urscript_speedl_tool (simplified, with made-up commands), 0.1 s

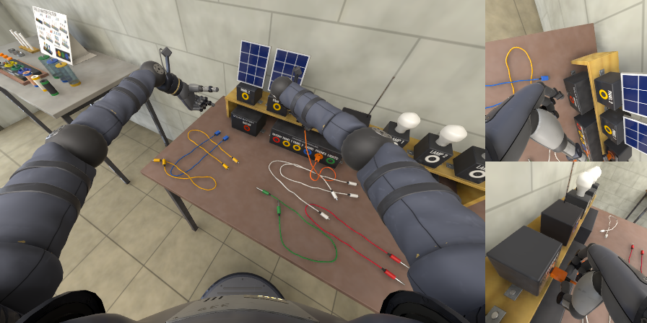R 256 502 568, 17 93 33, 90 -1 -43, 4, tips 18 33 106, 18 60 108, 7 45 63, -10 43 56, -22 42 50. L -112 423 630, 96 25 9, 26 -87 -43, 71, tips 15 12 123, 15 -104 124, 6 -44 74, -10 -40 66, -21 -39 60. Base. Head 0 53. Camera 654, 0 80 61, 100 0 0

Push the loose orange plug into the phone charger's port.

right: speedl(in_tool([0.033, 0.003, 0.006, 0.00, -0.07, -0.10]), a=5)
right: rq_move(255)
right: set_thumb([0.000, -0.040, 0.030])
right: set_index([-0.011, 0.050, 0.029])
right: set_middle([0.000, 0.000, -0.010])
right: set_ring([0.000, 0.000, 0.000])
right: set_little([-0.006, 0.006, -0.010])
left: speedl(in_tool([0.000, 0.000, 0.000, 0.00, 0.00, 0.00]), a=5)
left: rq_move(66)
left: set_thumb([0.000, 0.000, 0.000])
left: set_index([0.000, 0.000, 0.000])
left: set_middle([0.000, 0.000, 0.000])
left: set_ring([0.000, 0.000, 0.000])
left: set_little([0.000, 0.000, 0.000])
set_base([0.000, 0.000, 0.00])
set_head([0.00, 0.00])
